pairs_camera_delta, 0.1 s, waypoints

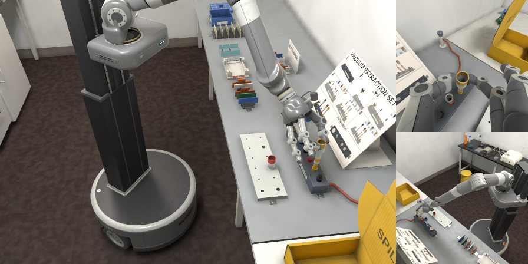R 409 32 1189, 58 81 -8, -72 46 -52, 21, tips 0 -22 175, 30 94 177, 0 22 177, -30 95 176. Base. Camera 1006, -3 -75 -67

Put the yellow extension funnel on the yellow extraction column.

rotation rx=+0.0 ry=-0.2 rz=+0.2 grip=-15 thumb thumb_x=+0 thumb_y=+17 thumb_z=-7 index index_x=+0 index_y=+1 index_z=+0 middle middle_x=+0 middle_y=-27 middle_z=-11 ring ring_x=+0 ring_y=+0 ring_z=+0 | base forward=+0 left=+0 turn_left=+0.0
